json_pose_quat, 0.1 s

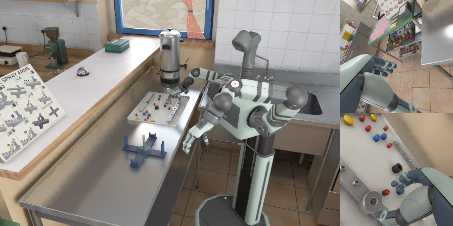R 155 -595 72, 0 0 -100, 78 -62 0, 50, tips 12 8 105, 20 70 106, 6 71 105, -9 33 55. L 494 267 354, 0 0 -100, -100 0 0, 81, tips 13 10 103, 18 -89 104, 3 -89 105, -11 -90 102. Base. Camera 975 1039 1005, -38 -79 -49, -90 43 0
{"right": {"position": [0.155, -0.595, 0.072], "rotation": [0.002, -0.901, -0.434, 0.001], "gripper": 0.050, "thumb": [0.012, 0.008, 0.105], "index": [0.020, 0.070, 0.106], "middle": [0.006, 0.071, 0.105], "ring": [-0.009, 0.033, 0.055]}, "left": {"position": [0.494, 0.267, 0.354], "rotation": [0.001, 0.707, -0.707, -0.001], "gripper": 0.081, "thumb": [0.013, 0.010, 0.103], "index": [0.018, -0.089, 0.104], "middle": [0.003, -0.089, 0.105], "ring": [-0.011, -0.090, 0.102]}, "base": [0.000, 0.000, 0.000]}

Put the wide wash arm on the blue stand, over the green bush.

{"right": {"position": [0.158, -0.590, 0.052], "rotation": [0.002, -0.899, -0.438, 0.001], "thumb": [0.013, 0.008, 0.105]}, "left": {"position": [0.493, 0.267, 0.354], "rotation": [0.001, 0.707, -0.707, 0.000]}}
